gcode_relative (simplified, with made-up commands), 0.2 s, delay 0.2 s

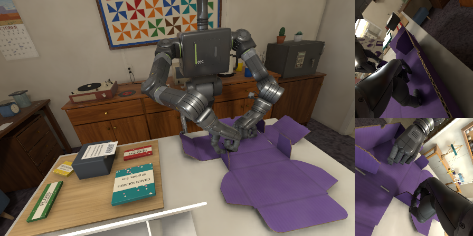R 619 -113 52, 22 -1 -98, 5 100 0, 0, tips 17 38 106, 19 52 108, 7 45 63, -10 41 57, -22 41 51. L 505 13 0, 18 0 -98, -2 100 -1, 30, tips 16 -16 107, 16 -79 107, 6 -43 74, -10 -40 66, -21 -40 59. Base. Camera 1023 -314 458, -87 9 -49, 16 98 -10

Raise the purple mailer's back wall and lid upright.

T1 G91 G1 X-16.0 Y-0.1 Z3.5 A0.1 B-2.0 C-0.1 S0.0
T2 G91 G1 X0.1 Y-0.4 Z-0.1 A0.0 B0.0 C0.0 S35.3
